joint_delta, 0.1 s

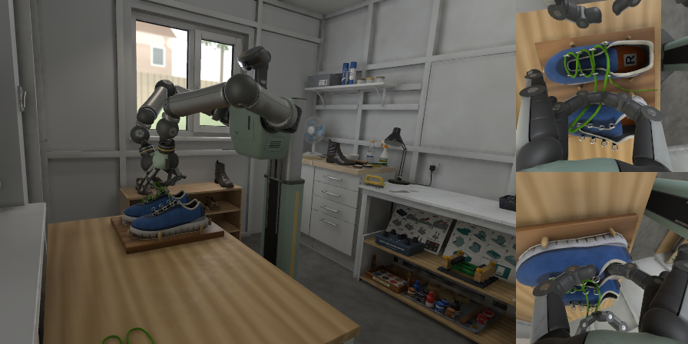R joints 112 20 -128 96 -45 39 -13, 483 -46 917, -32 28 -91, -95 -10 30, 15, tips 0 -17 129, 23 103 129, 0 16 131, -23 95 135. L joints 105 34 -107 106 -61 16 155, 505 68 947, -4 -30 -95, -98 18 -1, 0, tips 0 8 130, 23 -89 140, 0 -4 132, -23 -80 145. Torso joints 713. Base. Camera 821 1224 1216, -53 -83 -17, -85 53 5

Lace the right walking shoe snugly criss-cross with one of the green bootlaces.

R500500500500500500500499t500500500i500500500m500500500r500504496 L498498500499501498501500t500490493i500500500m500517488r500500500 B500500500
